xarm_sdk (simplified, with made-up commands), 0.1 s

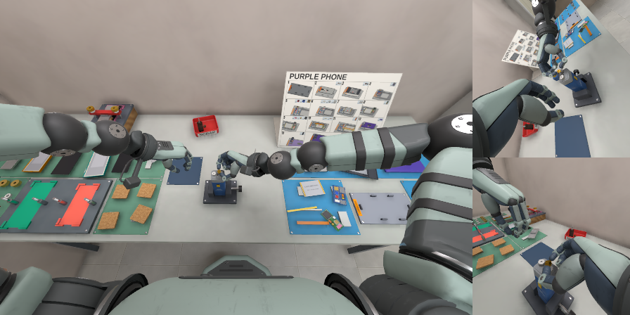R 399 53 148, -26 70 -67, 94 35 0, 7, tips 14 25 90, 15 53 92, 5 36 63, -8 34 55. L 395 159 181, 1 0 -100, -49 87 -1, 12, tips 13 -27 105, 20 -52 105, 6 -52 106, -8 -34 55. Base. Head 0 55. Camera 126 0 621, 57 0 -82, 0 -100 0
right.set_servo_cartesian([398.7, 52.8, 147.9, -179.9, -48.2, 110.4])
right.set_gripper_position(69)
right.move_thumb(14.4, 25.4, 90.2)
right.move_index(14.7, 52.6, 91.7)
right.move_middle(4.9, 36.4, 62.8)
right.move_ring(-8.2, 33.6, 55.4)
left.set_servo_cartesian([394.9, 159.1, 180.6, -179.6, 0.3, -150.5])
left.set_gripper_position(127)
left.move_thumb(12.9, -27.3, 104.7)
left.move_index(20.0, -51.6, 105.3)
left.move_middle(5.7, -52.2, 105.5)
left.move_ring(-8.2, -34.0, 55.5)
base.move(0.0, 0.0, 0.0)
head.move(-0.1, 55.0)

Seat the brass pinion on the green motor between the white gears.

right.set_servo_cartesian([396.8, 56.2, 144.3, -179.8, -48.2, 110.4])
right.move_thumb(14.4, 25.7, 90.4)
right.move_index(14.3, 52.9, 91.8)
right.move_middle(4.7, 36.4, 63.0)
right.move_ring(-8.2, 33.6, 56.2)
left.set_servo_cartesian([394.7, 159.1, 180.6, -179.7, 0.3, -150.5])
left.set_gripper_position(130)
left.move_thumb(13.1, -26.9, 104.4)
left.move_index(19.9, -51.5, 105.3)
left.move_middle(5.7, -52.5, 105.4)
left.move_ring(-8.2, -34.0, 54.8)
head.move(0.0, 55.0)
